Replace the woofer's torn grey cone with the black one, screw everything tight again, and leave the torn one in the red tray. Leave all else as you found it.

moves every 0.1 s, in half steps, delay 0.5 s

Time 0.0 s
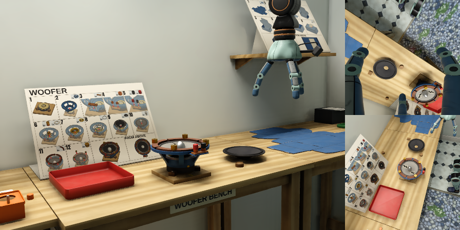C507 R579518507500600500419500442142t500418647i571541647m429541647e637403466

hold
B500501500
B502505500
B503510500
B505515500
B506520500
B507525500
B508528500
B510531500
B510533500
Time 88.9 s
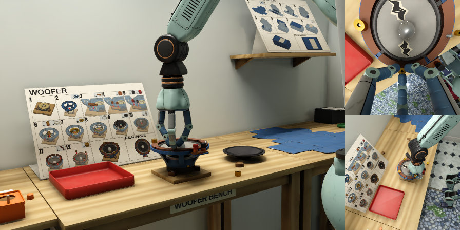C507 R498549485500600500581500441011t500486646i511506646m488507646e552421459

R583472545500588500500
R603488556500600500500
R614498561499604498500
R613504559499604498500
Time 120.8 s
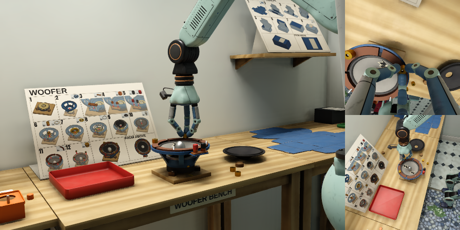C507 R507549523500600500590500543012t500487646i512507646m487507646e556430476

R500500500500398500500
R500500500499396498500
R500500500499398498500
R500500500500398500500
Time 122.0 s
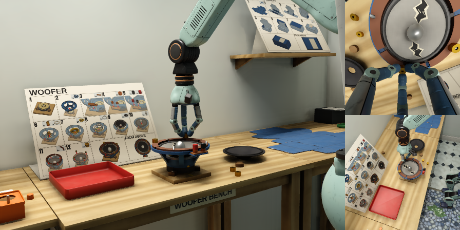C507 R507549523500600500406500534011t500487646i512507646m488507646e556430476

R500500500500396500500
R500500500500398500500
R500498500502396499500
R500500500500396500500
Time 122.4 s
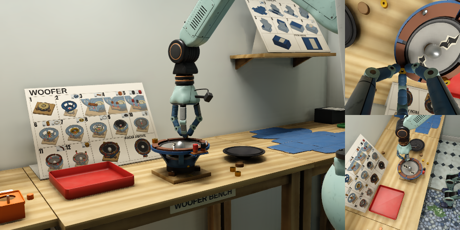C507 R507549523500600500409500458011t500487646i512507646m487507646e556430476

R500500500500398500500
R500500500500398500500
R500498500500404500500
R500500500500442500500
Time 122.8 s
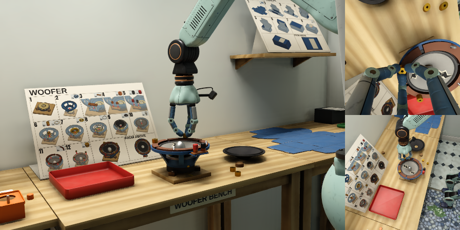C507 R507549523500600500467500406011t500487646i512506646m487507646e556430476

R502500499500478500500
hold
hold
Rt500506497i494495496m507496496
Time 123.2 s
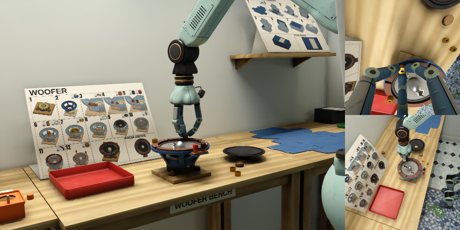C507 R507549523500600500542500409011t500486646i512506646m488507646e556430476

Rt500502499i498498499m503499499
Rt500499500i501500500m499501500
Rt500497500i503501500m497502500
Rt500497500i503502500m497502500
Ri502501500
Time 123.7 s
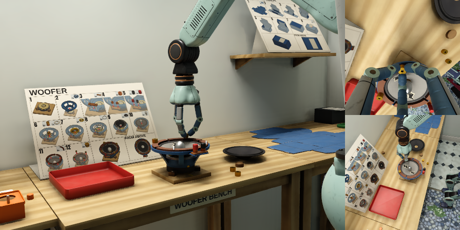C507 R508549523500600500558500418012t500486646i512506646m487507646e556430476

Rt500498500
Ri501501500
R498500501500508500500m499501500
R498500501500546500500t500499500
R499500498500586500500
R502500499500604500500
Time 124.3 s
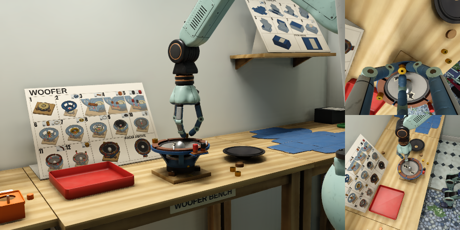C507 R508549523500600500558500418019t500482646i515508646m484509646e556430476

R500500500500606500500
R500500500500608500500i501501500
R500500500500608500500
R500500500500608500500
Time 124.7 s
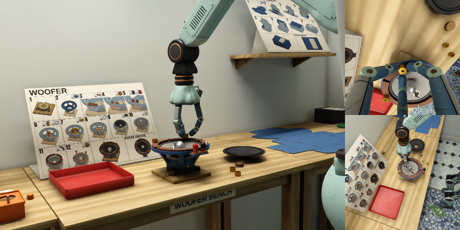C507 R507549523500600500536500407021t500481646i516509646m484510646e556430476

R500500500500606500500
R500500500500608500500
R500500500501608502500
R500500500501608502500
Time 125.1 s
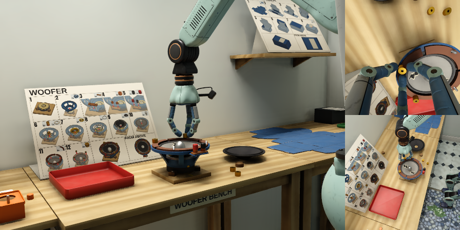C507 R507549523500600500457500410022t500481646i516509646m483510646e556430476

R500500500500608500500
R500500500500608500500
R500500500500608500500
R500500500498608501500
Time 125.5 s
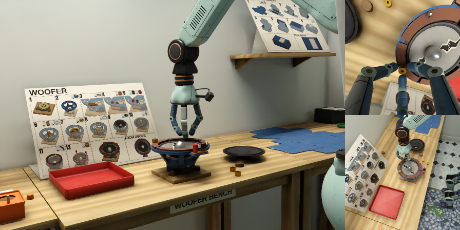C507 R507549523500600500405500469023t500481646i517510646m483510646e556430476

R500500500499610503500
R500500500501606502500
R500500500500606500500
R500500500500606500500
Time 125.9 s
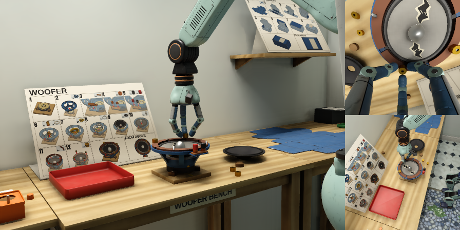C507 R507549523500600500412500548023t500481646i517510646m483510646e556430476

R500500500500606500500
R500500500500608500500
R500500500500610500500
R500500500501608502500
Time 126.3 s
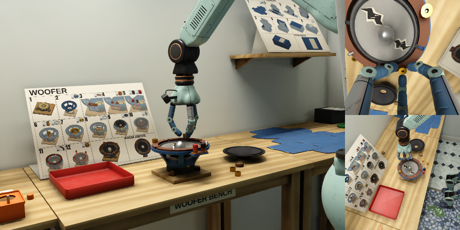C507 R507549523500600500476500597023t500481646i517510646m483510646e556430476

R500500500501608502500
R500500500500608500500
R500500500500606500500
R500500500500608500500
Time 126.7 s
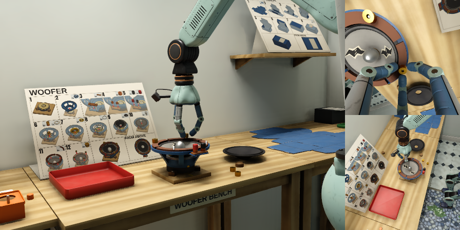C507 R507549523500600500554500584023t500481646i517510646m483510646e556430476

R500500500500600500500
R500500500500562500500
R500500500500522500500
hold
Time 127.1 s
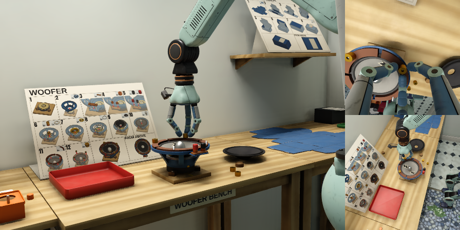C507 R507549523500600500599500517023t500481646i517510646m483510646e556430476

hold
Rt500504500i497498500m504498500
hold
Rt500504500m504498500
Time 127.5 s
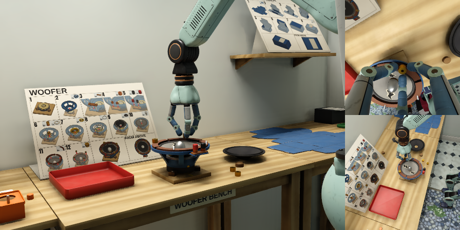C507 R507549523500600500592500460023t500481646i517510646m483510646e556430476

Rt500504500i497498500m504498500
Rt500502500i497498500m504497500
Rt500499500i497498500m499500500
R500500500500492500500t500502499i499500499m502498498
R500500500500454500500t500506497i495498497m506496496
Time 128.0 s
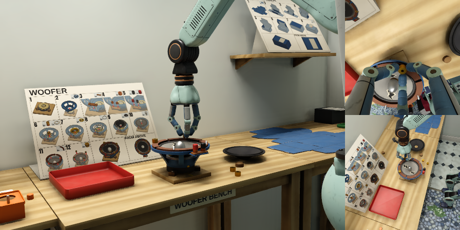C507 R507549523500600500591500460017t500484646i515508646m486508646e556430476

R500500500500414500500t500508497i493496496m509495496
R500500500500396500500m509496496
R500500500500392500500t500507497i493494496m510496495
R500500500500392500500t500508496i492493495m511495494
R500498500500390500500i491493495
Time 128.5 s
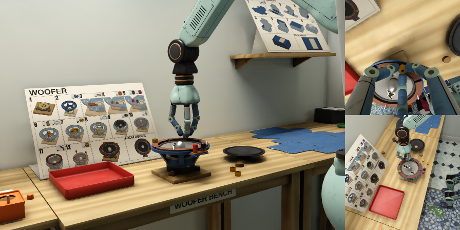C507 R507549523500600500592500462014t500484647i513507647m487508647e556430476

R500498500500392500500i491493495
R500500500500394500500
R500500500500392500500
R500500500500392500500
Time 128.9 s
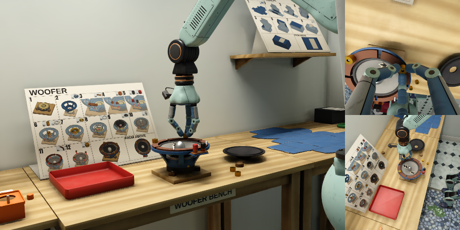C507 R507549523500600500595500532012t500486646i512508646m488507646e556430476

R500498500500392500500
R500498500499392498500
R500500500499392498500
R500500500500392500500
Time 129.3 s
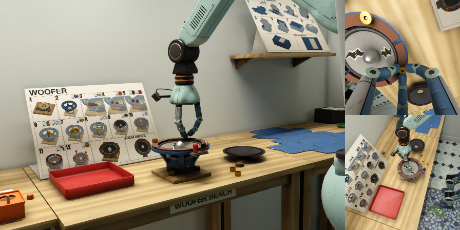C507 R507549523500600500540500591011t500487646i512508646m488507646e556430476

R500500500500392500500
R499500498500390500500i491492495
R499500498500394500500
R500500500502392499500
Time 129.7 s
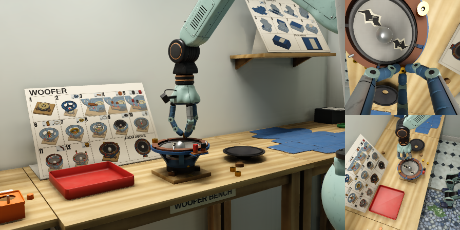C507 R507549523500600500461500592011t500487646i512508646m488507646e556430476

R500498500502392499500
R500498500500392500500
R500500500499392498500
R500500500499394498500
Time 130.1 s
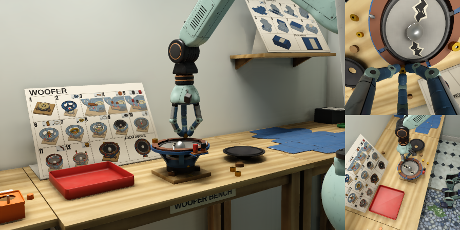C507 R507549523500600500406500534011t500487646i512508646m488507646e556430476

R500500500500392500500
R502500499500392500500
R502500499500392500500
R500500500500392500500
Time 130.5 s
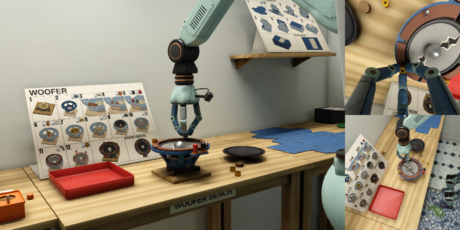C507 R507549523500600500411500454011t500487646i513507646m489507646e556430476

R500500500500394500500
R500500500500402500500
R500500500500438500500
hold
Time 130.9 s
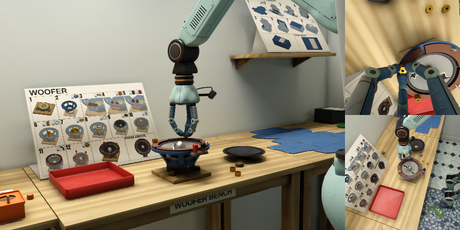C507 R507549523500600500472500404011t500487646i513506646m489507646e556430476

Rt500507497i491494495m507495497
Rt500505498i493495496m506496498
R500498500
R500486500m506496497
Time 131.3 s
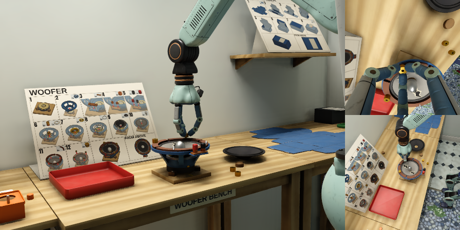C507 R507549523500600499549499413011t500487646i513506646m489507646e556430476

R504470500500504500500
R529460489500534500500
R558458476500566500500
R588470464500586500500t500506497i492496495
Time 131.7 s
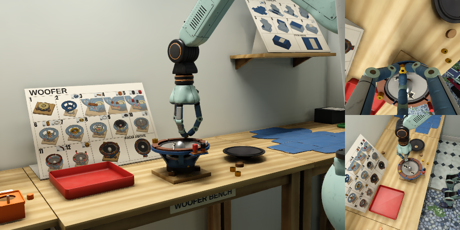C507 R507549523500600499558499418012t500486646i513507646m489507646e556430476

R609488455500598500500t500507497i491495495m508495496
R617498450500604500500t500508496i490494494m509495495
R619506449499604498500i490494494m509494495
R611526454499602498500
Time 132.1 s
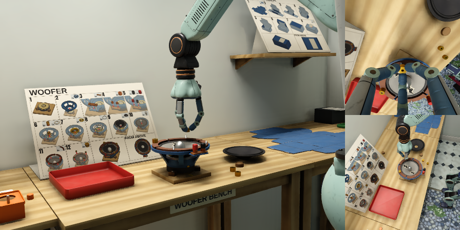C507 R510543522500600500548500412012t500486646i513506646m489507647e559426474

R596552461499602498500t500508496
R566584473497602499500
R535608488499598498500
R514612496499576498500
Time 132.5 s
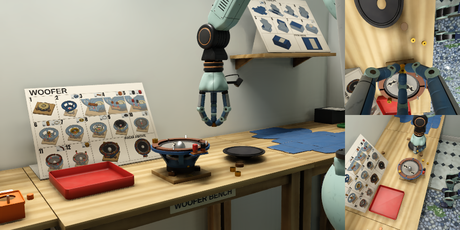C507 R532539513499600501478500402012t500486646i513507646m489507646e572413466

R503600498500550500500
R500568500501524502500
R500538500
R500516500502500499500
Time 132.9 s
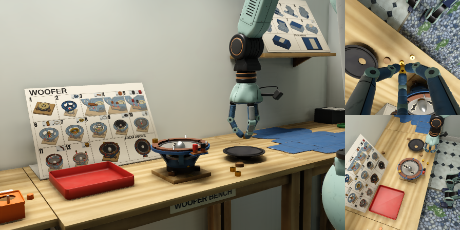C507 R552551505499600500416499446011t500486646i512507645m489507646e577412467

Rt500506498i494496497m506497497
R499500498500500500500
hold
Rt500506497
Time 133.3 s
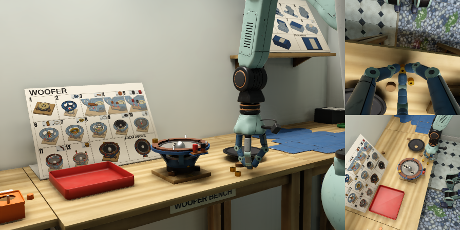C507 R554572504500600499401500484011t500486646i512507645m489507646e569425481

Rt500504498i495496498m505497498
Rt500501499i498499499m502499499
Rt500499500i501500500m499500500
Rt500497500i502502500m497502500
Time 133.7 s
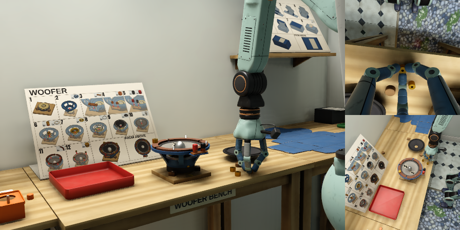C507 R554574504500600500401500485012t500486647i513507646m489507646e568427482

Rt500495500i504503500m495502500
Rt500493500i506504500m493504500
Rt500495500i504502500m495502500
Ri501501500
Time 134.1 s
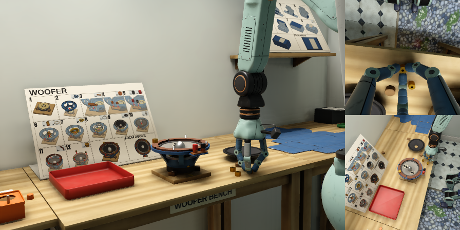C507 R554574504500600500401500485012t500486647i513507646m489507647e568427482

R500494500
R500470500
R500440500500504500500
R500410500500528500500
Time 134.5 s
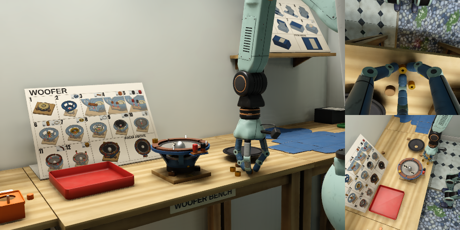C507 R554574504500600500401500485022t500481647i517510646m484509647e568427482

R496392500500554500500
R471392502500568500500
R441412504500572500500
R408442508498574501500
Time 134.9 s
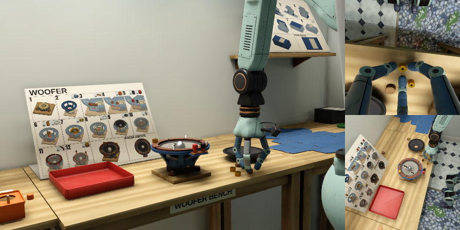C507 R554571504500600500401500485027t500478647i518511646m481511647e569425480

R387474512498572501500
R378494513498572501500
R377500511498572501500
R374502510498574501500
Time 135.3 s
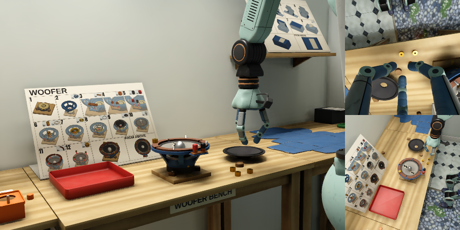C507 R552549504500600501402500519027t500478647i518511646m481511647e577411466

R374504510501574502500
R375504512501574502500
R379504510501572502500
R392504509501562502500
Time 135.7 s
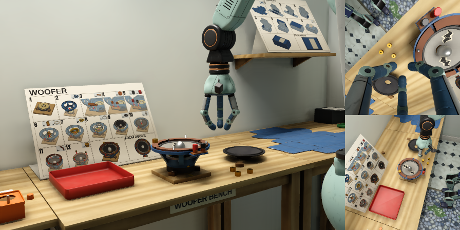C507 R529541506500600500426500568027t500478647i518511646m481511647e570413464

R413502508502550503500
R451502505500530504500
hold
hold
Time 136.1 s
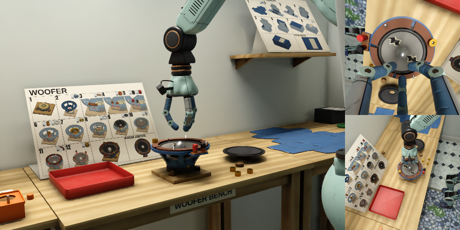C507 R502541508501600500474500596027t500478647i518511646m481511647e556423467

hold
R501520497
R502540496
R501540497
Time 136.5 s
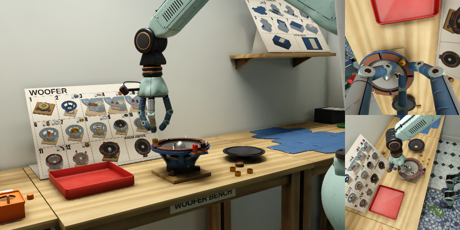C507 R483542509501600500511500599027t500478647i518511646m481511647e546433469

R500526500
R500514500
hold
R500500500
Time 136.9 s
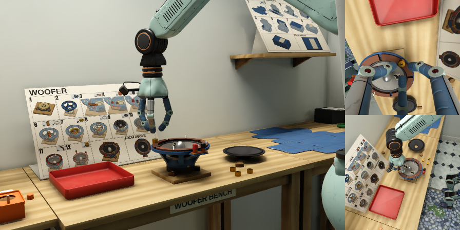C507 R484543509500600500511500599027t500478647i518511646m481511647e546433469

hold
Rt500505500i497498501m505498500
hold
Rt500505500i496498500m505497500
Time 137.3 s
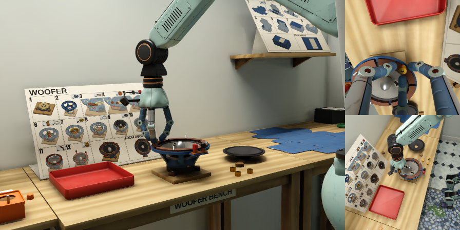C507 R484550509500600500511500599027t500478647i518511646m481511647e544436470

Rt500505500i495497500m505497500
Rt500505500i495497500m505497500
Rt500505500i495497500m501499500
R500500500500492500500t500501499i498499499m502499499
R500500500500456500500t500504498i495497497m507496497
R500500500501416497500t500507496i491495494m511494494
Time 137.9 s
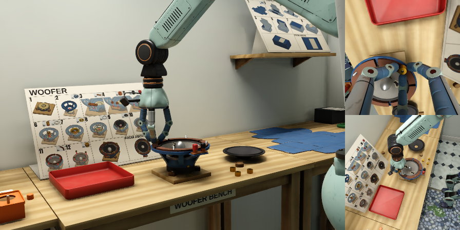C507 R484550509500600500511500599019t500483647i516509647m485509647e544436470

R500500500502398499500i491494495
R500500500500394500500t500508496i491493494m511495494
R500500500499392498500t500509496i490492494m512495494
R500500500499392498500
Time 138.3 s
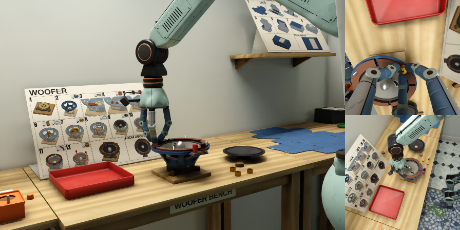C507 R484550509500600500508500600014t500486647i512507648m486508648e544436470

R500500500500392500500i490492494m513495494
R500500500500394500500
R500498500500396500500
R500500500500394500500
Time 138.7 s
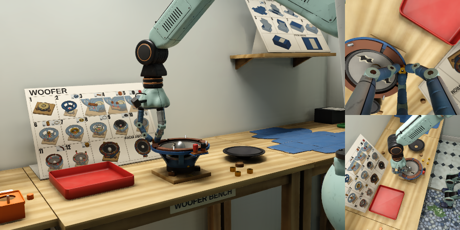C507 R484550509500600500441500581011t500486646i511508647m488506647e544436470

R500500500500392500500
R500500500502392499500
R500500500502394499500
R500498500500396500500i490491494
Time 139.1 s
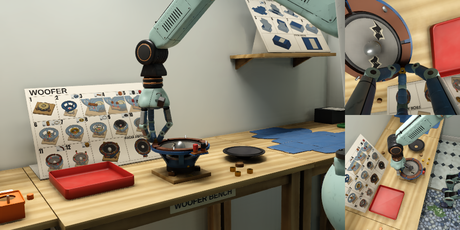C507 R484550509500600500401500512011t500486646i511508647m488506647e544436470

R500500500499394498500
R500500500502394499500
R500500500500392500500
R502500499500392500500
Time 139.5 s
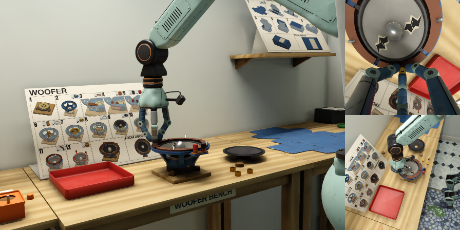C507 R484550509500600500423500436011t500486646i512507647m488507647e544436470

R500500500500392500500
R500500500500402500500
R500500500500438500500
hold
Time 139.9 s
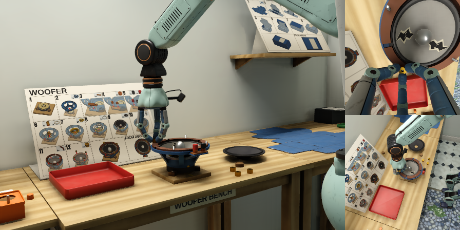C507 R484550509500600500492500400011t500486647i512507647m489507647e544436470

Rt500508497i491492495m510496495
Rt500506497i493493496m508497496
Rt500505498i494495497m506498497
Rt500502499i498498499m502499499
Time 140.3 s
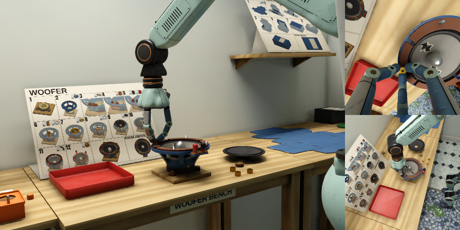C507 R484550509500600500565500424011t500486647i512507647m489507647e544436470

Rt500499500i500501500m499500500
Rt500497500i502502500m497501500
Rt500495500i504502500m496502500
Rt500495499i504502499m495503499
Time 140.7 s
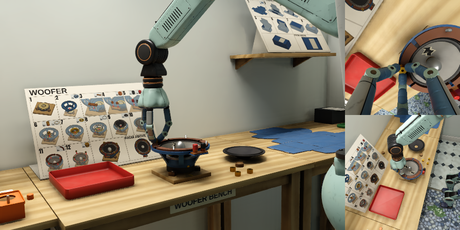C507 R484550509500600500572500431011t500486647i513507647m489507647e544436470

Rt500497500m497502500
Ri501501500
R500500500500506500500
R500500500500542500500
R500500500500582500500
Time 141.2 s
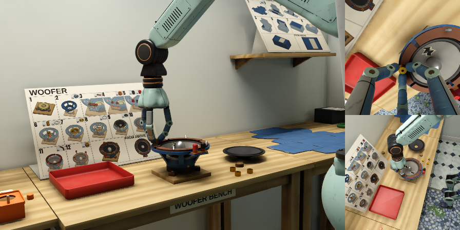C507 R484550509500600500572500431017t500483647i515508647m486508647e544436470

R500500500500600500500
R500500500500602500500
R500500500500604500500
R500500500500602500500
